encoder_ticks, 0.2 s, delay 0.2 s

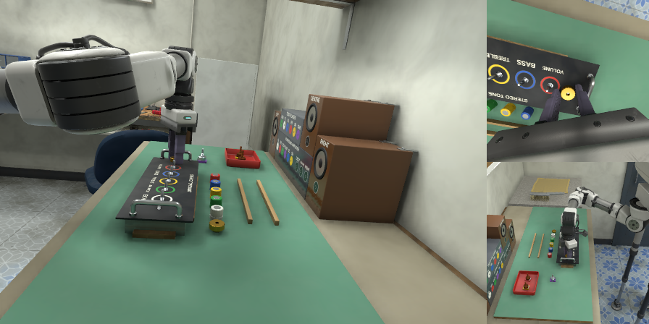R joints 46 96 -78 120 -79 97 -122, 635 103 63, 0 -1 -100, -30 95 -1, 29. Torso joints 570. Base. Camera 579 -616 272, 29 92 -27, 95 -27 12
2571,3143,1156,3417,1150,3152,664,29,570,0,0,2048

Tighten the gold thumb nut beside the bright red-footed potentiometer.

2562,3112,1173,3415,1133,3186,204,29,570,0,0,2048
